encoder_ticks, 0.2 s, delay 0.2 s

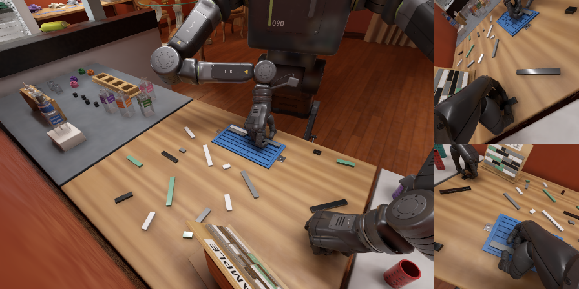R joints 59 22 -107 128 15 -91 133, 274 20 9, -7 37 -93, 96 -22 -16, 8, tips 18 30 107, 18 63 108, 6 43 74, -10 41 65, -21 40 58. L joints 74 32 -93 51 117 -70 -92, 542 228 2, 3 13 -99, 20 97 13, 2, tips 18 -33 107, 19 -58 108, 7 -44 66, -9 -40 59, -21 -40 53. Torso joints 299. Base. Camera 809 127 490, -64 -37 -67, -45 89 -6
2721,2302,834,3508,2218,1016,3559,8,18,30,107,18,63,108,6,43,74,-10,41,65,-21,40,58,2892,2409,995,2623,3377,1257,997,2,18,-33,107,19,-58,108,7,-44,66,-9,-40,59,-21,-40,53,299,0,0,2048

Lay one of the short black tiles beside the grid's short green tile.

2757,2192,840,3446,2345,880,3485,8,18,31,107,17,63,108,6,44,74,-10,40,66,-21,39,59,2893,2410,995,2623,3377,1257,997,0,18,-36,105,19,-54,106,7,-44,65,-10,-41,58,-21,-41,53,299,0,0,2048
